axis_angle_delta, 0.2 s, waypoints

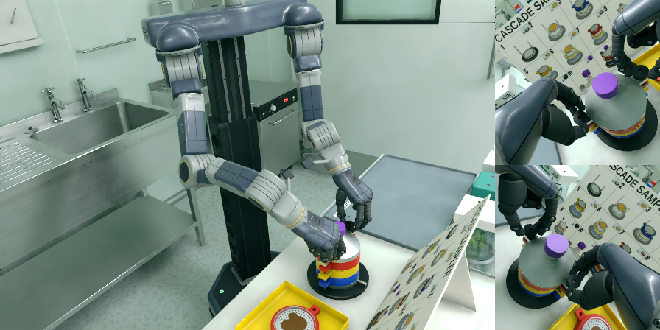R 582 -88 915, -12 11 -99, 66 76 1, 18, tips 15 29 124, 23 63 125, 7 61 125, -10 41 61, -22 40 55. L 527 35 914, 4 -14 -99, -97 -26 -1, 20, tips 14 -28 125, 23 -63 125, 6 -62 125, -10 -41 62, -22 -40 56. Base. Camera 1157 -499 1536, -82 34 -46, 44 89 -11

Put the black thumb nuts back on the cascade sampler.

right position: 0.0 0.0 -0.1; rotation: 0.02 -0.07 -1.00 6.8; gripper: 0.3; thumb: 0.0 0.7 -0.1; index: 0.0 -0.3 -0.1; middle: 0.0 -0.2 0.0; ring: -0.1 0.0 -0.1; little: 0.1 0.0 -0.2
left position: 0.1 0.0 -0.1; rotation: 0.00 0.01 -1.00 6.7; gripper: 1.6; thumb: 0.0 -0.3 0.0; index: 0.0 0.1 0.0; middle: 0.0 0.0 0.0; ring: 0.0 0.0 0.1; little: 0.1 0.0 0.1
base: 0.0 0.0 0.0
